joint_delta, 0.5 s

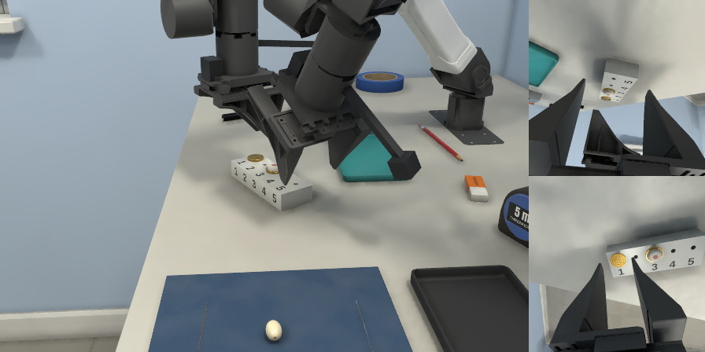R joints 26 44 54 81 92 -2, 434 -122 73, 3 -2 -100, -48 88 -3, 36. L joints 39 16 103 28 78 -17, 381 13 62, 27 -49 -83, 86 51 -2, 75. Camera 451 596 317, -2 -91 -41, -100 3 -3

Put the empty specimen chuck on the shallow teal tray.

R499556446500493492500 L504575487424498491500
